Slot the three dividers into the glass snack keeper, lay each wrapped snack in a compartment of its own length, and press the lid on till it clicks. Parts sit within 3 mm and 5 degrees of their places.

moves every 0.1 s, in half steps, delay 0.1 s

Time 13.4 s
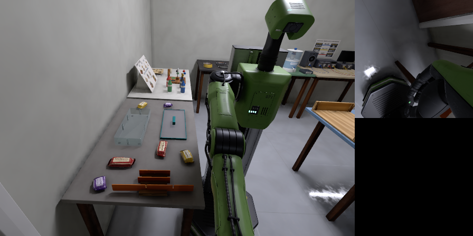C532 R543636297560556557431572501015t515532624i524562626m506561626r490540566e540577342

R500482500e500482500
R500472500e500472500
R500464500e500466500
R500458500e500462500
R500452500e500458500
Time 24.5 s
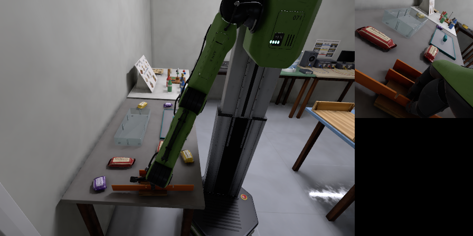C532 R484657367490600500497500600000t515538625i523553626m506553626r490541559e519570395

R500442500504494501500
R490444511501480498500
R471456528498460493500
R452468551496444494500
R436478566496438499500
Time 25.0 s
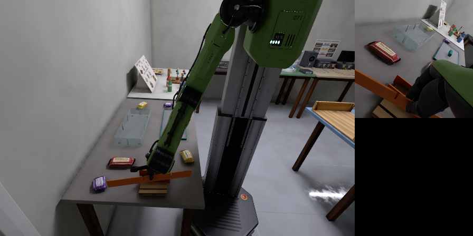C532 R480645371492600499477499597000t515538625i523553626m506553626r490541559e517574408

R430484577499436504500
R431486579500436506500
R443488571502444507500
R455490554502456507500
R471494534501472504500
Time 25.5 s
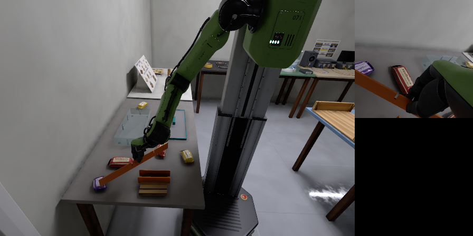C532 R463641390490599494430498571000t515538625i523552626m506553626r490541559e506569439

R488496515501488503500
R497498503
hold
hold
B497500502
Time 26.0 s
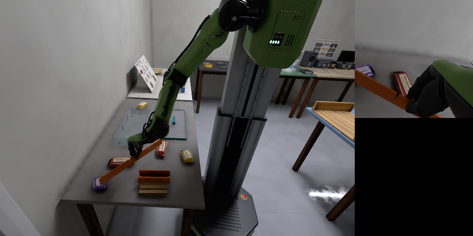C532 R461640393490599494424496564000t515538625i523552626m506553626r490541559e503565445

B488500507
B474500515
B461499522
B450499529
R502498505 B442498533
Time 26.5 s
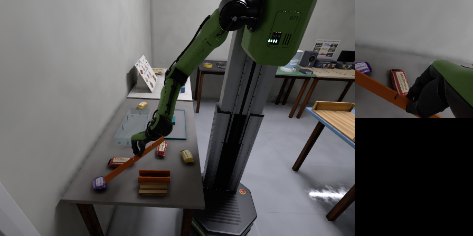C532 R464640398490599493421496561000t515538625i523552626m506553626r490541559e504565451

B437498536
B436498537
B438498535
B443498533
Ri500497499 B450498529
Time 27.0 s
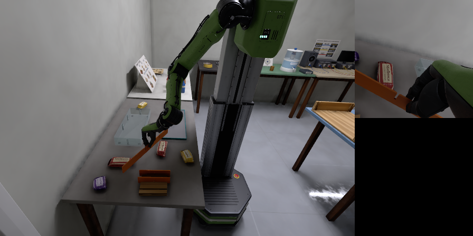C532 R473640414491599492414496550000t515538625i523552626m506553626r490541559e505565471

B461499522
B473499513
R499502496 B487500505
B497500494
B501500478
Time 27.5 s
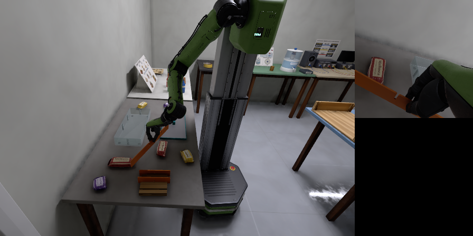C532 R476640423491599491411496545000t515538625i524552626m506553626r490541559e505565483

R501500498 B501500459
R500500506 B500500445
R499500508 B500500437
B500500435
B500500440
